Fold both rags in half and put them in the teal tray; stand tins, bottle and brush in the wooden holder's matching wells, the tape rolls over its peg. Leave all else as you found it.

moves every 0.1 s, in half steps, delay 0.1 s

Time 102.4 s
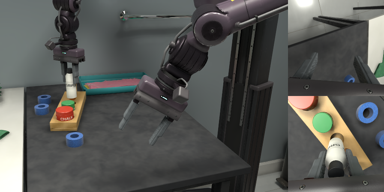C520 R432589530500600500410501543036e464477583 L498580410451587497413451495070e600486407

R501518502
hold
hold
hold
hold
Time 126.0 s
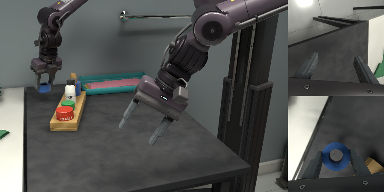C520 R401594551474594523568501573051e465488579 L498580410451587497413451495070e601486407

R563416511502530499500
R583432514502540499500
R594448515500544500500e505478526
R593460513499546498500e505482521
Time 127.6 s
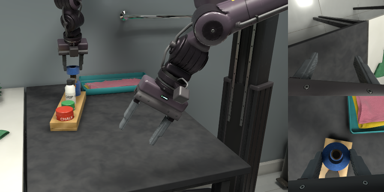C520 R429583556488594533595500533051e466479589 L498579410451587497413451495070e601486407

R502538499
R503534501
R504520501498500501500
hold
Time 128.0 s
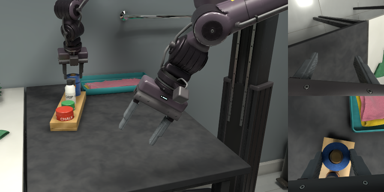C520 R429591556489594533595500533051e465483586 L498580410451587497413451495070e600486407

hold
R502498499500500500510
hold
hold
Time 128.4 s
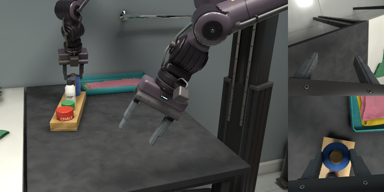C520 R429592556488594532595500533051e465483587 L498579410451587497413451495070e601486407

hold
hold
hold
R503496501
R503484501
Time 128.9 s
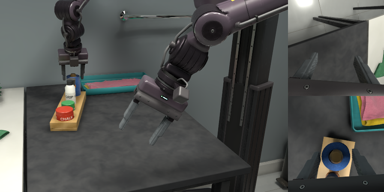C520 R429592556489594532595500533061e465483586 L498580410451587497413451495070e600486407

R504468501
R515454499
R530446496500500500514
R552448493e502472512
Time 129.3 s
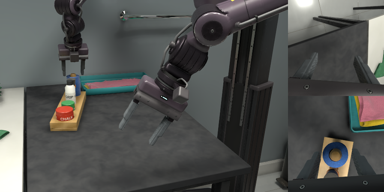C520 R431584556488594532595500533061e466480591 L498580410451587497413451495070e600486407

R569452492e500464506
R573458492e500468506
R569462492e501476502 Le496500501
R553470495e498480494
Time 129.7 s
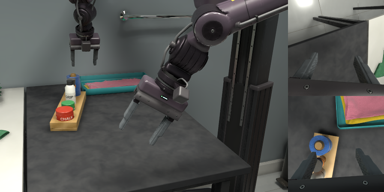C520 R443575554488594532594501533075e467474594 L498579410451587497413451495070e600486407

R535480499e497488492
R518490498
hold
R503500501
